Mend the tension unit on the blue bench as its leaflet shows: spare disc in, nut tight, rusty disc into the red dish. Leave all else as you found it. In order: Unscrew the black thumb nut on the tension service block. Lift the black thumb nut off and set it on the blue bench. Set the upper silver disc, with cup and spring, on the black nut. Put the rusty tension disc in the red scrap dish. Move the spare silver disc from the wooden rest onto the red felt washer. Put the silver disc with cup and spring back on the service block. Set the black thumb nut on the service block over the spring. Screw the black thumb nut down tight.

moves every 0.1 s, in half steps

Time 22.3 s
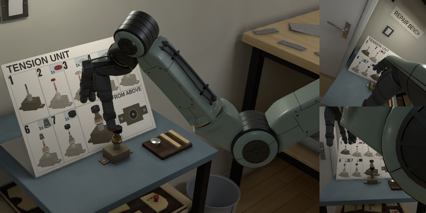C529 R477650510500600500450500587115t519487648i527625649m505626650r484626645e562648486

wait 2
Ri501500500m501500500r500488501
Ri502500500m502500500r500451492
Ri503500500m502500500r502430465
Rm502500500r503440438
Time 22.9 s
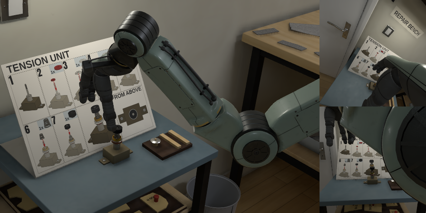C529 R477650510500600500450500587115t519487648i529625649m507626650r483577636e562648486

Rr504472444
Rr501494469
hold
Ri500499500
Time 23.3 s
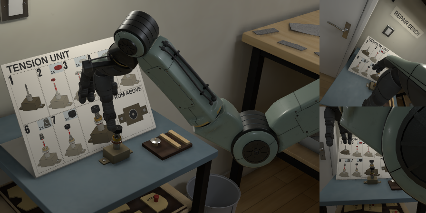C529 R477650510500600500450500587115t519487647i530625649m508626650r487548581e562648486

R506500509501498504500t500504501i500494501m500496500
R514500523502494509500t500507501i500491501m500493500
R525506543503490517500t500510501i500489500m500490500
R535512561506486523500t500510500i500489500m500489500
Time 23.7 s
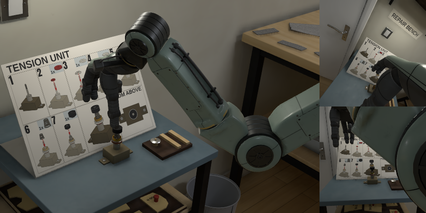C529 R480651515493600502447495584104t520494649i530615650m508619650r486548580e567654489

R542520569507482528500t500510500i500490500m500489500
R544526571509482530500t500510500i500490500m500489500
R542532569511482530500t500511500i500496500m500489500
R540536568511482528500t500505500i500496500m500495500
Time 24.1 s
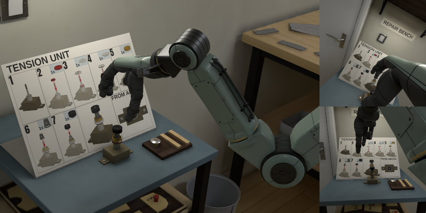C529 R488656531471595506438476575078t520507649i530603650m508605650r486548580e587670497

R541540566513482529500t500504500i500496500m500495500
R541544566513484529500t500499500i501500500m501500500
R537546562513484527500t500510500i500496500m500494499r500500498
R535546555514486525500t500501500i500499500m500498500r500500499
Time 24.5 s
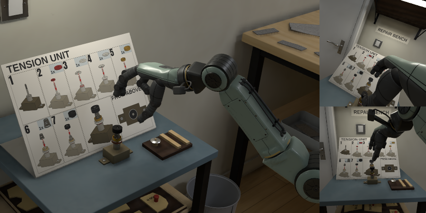C529 R496665545451586510436456563071t520511649i531601650m508601650r486548580e611680499

R528542548509492518500t500502500i500499500
R519534538502498509500i501500500r500500501
R512522523i500499500
R504510509
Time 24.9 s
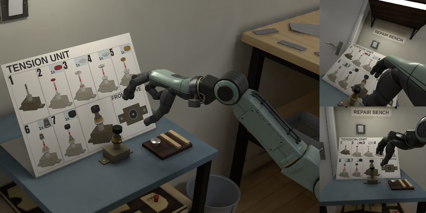C529 R501671554443581511438448559067t520513649i531599650m508599650r486548580e621683498

hold
hold
hold
R499500496
R499500494500498500500 B502500498
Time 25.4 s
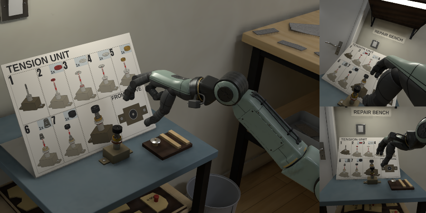C529 R501672553443581511438449559067t520513649i531599650m508599650r486548580e622683498

R502500490 B503500495
R503500486i500501500 B505500493
R502500480500498500500 B506500491
R498500475 B508500489
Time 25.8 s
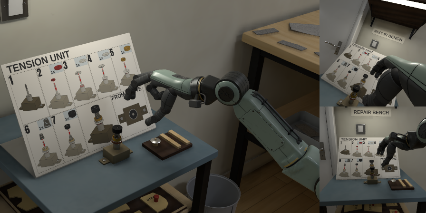C529 R502672555443581512438448559067t520513649i531599650m508599650r486548580e622684499

R498500469500496500500 B509500487
R497500461 B510500485
R498500455500496500500 B511500483
R497500449500494500500 B512500482
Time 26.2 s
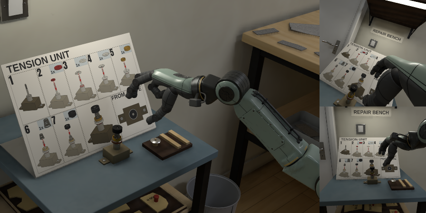C529 R503672557444581513439448560067t520513649i531599650m508599650r486548580e623684501

R494500444500492500500 B513500481
R493500440500492500500 B514500480
R492500435500492500500 B515500478
R492500431500492500500 B516500477
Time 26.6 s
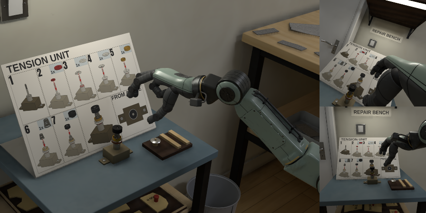C529 R503672558444581514440448560067t520513649i531599650m508599650r486548580e625685505

R491500429498490500500 B516500477
R491500429498490500500 B516500477
R489500427500490500500 B516500477
R490500425500490500500 B516500476
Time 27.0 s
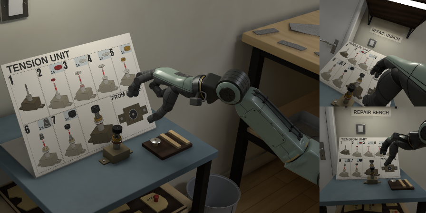C529 R503672558444581514440448561067t520513649i531599650m508599650r486548580e626685511

R490500425498490500500 B516500477
R489500427498490502500 B516500477
R489500429500490502500 B515500478
R491500429500490500500 B515500479
